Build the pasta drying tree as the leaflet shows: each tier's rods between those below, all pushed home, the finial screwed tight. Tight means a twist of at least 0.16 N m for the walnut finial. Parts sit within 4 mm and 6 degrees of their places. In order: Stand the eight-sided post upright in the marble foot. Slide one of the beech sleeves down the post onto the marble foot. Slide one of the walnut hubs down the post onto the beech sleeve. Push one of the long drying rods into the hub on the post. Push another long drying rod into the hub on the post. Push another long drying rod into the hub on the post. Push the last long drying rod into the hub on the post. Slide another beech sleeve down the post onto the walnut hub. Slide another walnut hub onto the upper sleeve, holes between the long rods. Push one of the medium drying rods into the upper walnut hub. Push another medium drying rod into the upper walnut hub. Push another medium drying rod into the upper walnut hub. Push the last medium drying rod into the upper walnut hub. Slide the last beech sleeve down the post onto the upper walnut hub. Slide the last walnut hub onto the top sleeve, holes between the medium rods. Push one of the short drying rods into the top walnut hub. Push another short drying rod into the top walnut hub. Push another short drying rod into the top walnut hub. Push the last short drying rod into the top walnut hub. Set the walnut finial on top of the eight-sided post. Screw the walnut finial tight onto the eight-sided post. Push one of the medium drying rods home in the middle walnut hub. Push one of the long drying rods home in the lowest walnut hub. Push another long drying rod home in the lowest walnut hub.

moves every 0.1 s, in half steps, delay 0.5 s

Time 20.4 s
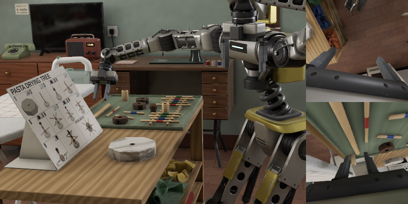C514 R435628791484577438597500476037e512569813 L560566606500600500573500432110e629528596

R501524503
R501548506
R500560507
R501556506500502500500
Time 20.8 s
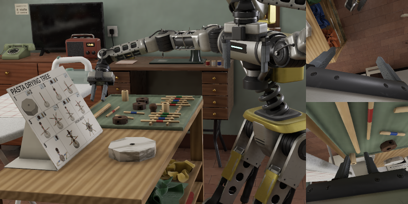C514 R433628790485577437597500477037e511569812 L560566605500600500574500433110e630528596

R501546503
R499532502
R500518500
hold
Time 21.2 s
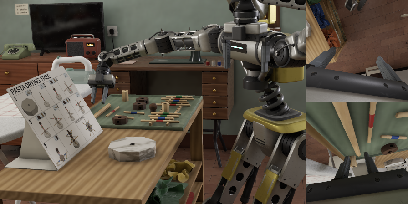C514 R433635790485577437597500477037e509573810 L560566605500600500574500433110e630528596

hold
hold
R500500500500500500463
hold
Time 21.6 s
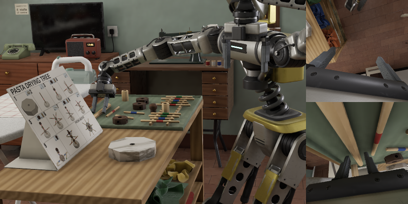C514 R433643791485576437597500476037e507577807 L560566605500600500574500433110e630528596

hold
hold
hold
hold
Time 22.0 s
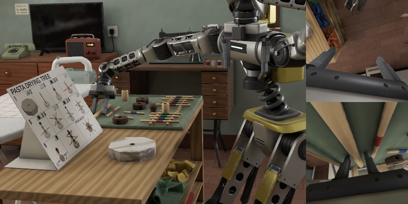C514 R433644791485576437597500476037e507577807 L560566605500600500574500433110e630528596

R499474497
R502448494503498502500
R507434478508494510500
R515436460510488517500
R522440440515484525500
R528446424518480530500
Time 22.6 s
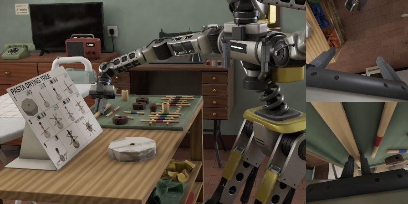C514 R434643791485577437597500476017e507577807 L560566605500600500574500433110e630528596

R533448413521476534500
R536446406525472534500
R536448401530472535500
R537452397531472536500
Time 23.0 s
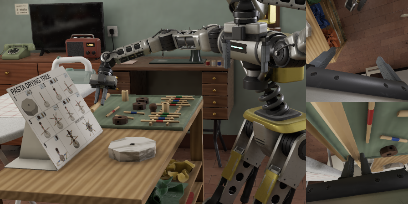C514 R436630785481579442598510482017e514569816 L560566605500600500574500433110e630528596

R540460396532470534500
R541466395533470533500
R539474393533470533500e452486464 Le500500500
R539484393536472532500
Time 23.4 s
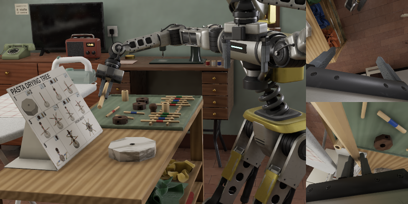C514 R442619766471582452593536504017e523565823 L560566605500600500574500433110e630528596

R540490392537472530500
R541496390538472526500
R540500389539472524500e418484390
R540502392541474525500e423478375
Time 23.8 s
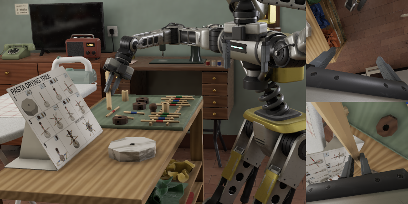C514 R451610744458584464578553533017e520564821 L560566605500600500574500433110e630528596

R540502392541474525500e435476354
R541502390542474524500e450478342
R541504390542474519500e469480336
R542504388544476518500
